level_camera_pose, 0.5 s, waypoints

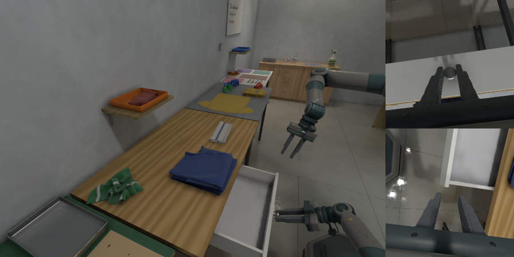R 506 630 869, -30 95 -2, -88 -27 40, 39. L 398 810 623, -78 51 37, -43 0 -90, 29. Base. Camera 1479, 0 48 88, 100 1 0
R626658467470595498412473540039 L600703406422551537457500410029 B500500500

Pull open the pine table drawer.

L603702404422550537457500410018
